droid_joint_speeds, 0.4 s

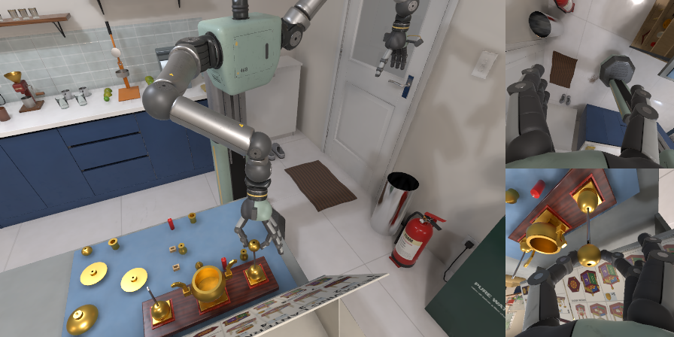R joints 88 46 -109 88 -69 -27 87, 623 -389 228, 30 -33 -90, 72 70 -2, 31, tips 0 -26 144, 23 77 145, 0 23 146, -23 81 144. L joints -12 137 5 104 -66 41 -149, 456 472 517, 0 0 -100, 0 -100 0, 126, tips 0 76 145, 23 -74 147, 0 -74 147, -23 -74 147. Torso joints 917. Base. Camera 1012 -666 906, -63 46 -63, 61 79 -3

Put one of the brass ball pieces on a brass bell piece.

[-0.04, -0.01, -0.01, -0.03, 0.04, -0.01, -0.01, 0.87, 0.000, 0.000, 0.000, 0.000, 0.000, 0.000, 0.000, 0.000, 0.000, 0.000, 0.000, 0.000, 0.00, 0.00, 0.00, 0.00, 0.00, 0.00, 0.00, 0.00, 0.000, 0.000, 0.000, 0.000, 0.000, 0.000, 0.000, 0.000, 0.000, 0.000, 0.000, 0.000, 0.000, 0.000, 0.000, 0.000]
